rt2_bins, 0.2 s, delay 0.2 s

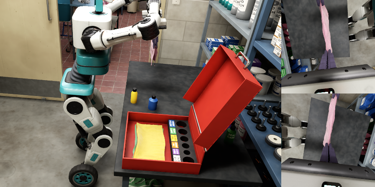R 414 -35 247, 15 13 -98, 99 -7 14, 2. L 428 167 247, 13 -16 -98, -99 6 -14, 2. Base. Camera 142 -1496 780, 12 85 -51, 99 -9 9

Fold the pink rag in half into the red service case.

0 128 128 128 128 128 128 252 128 128 128 128 128 128 251 128 128 119
